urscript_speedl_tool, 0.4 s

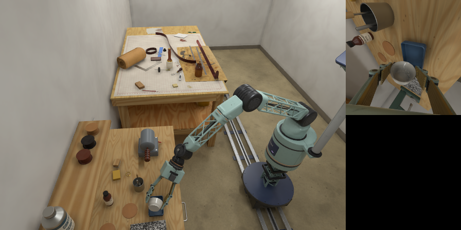R -106 1199 580, -49 66 -58, 85 49 -17, 86. Base. Camera 2184, 0 66 75, 100 0 0

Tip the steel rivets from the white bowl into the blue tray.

speedl(in_tool([0.016, 0.003, -0.004, 0.23, -0.05, 0.47]), a=5)
rq_move(153)
set_base([0.000, 0.000, 0.000])
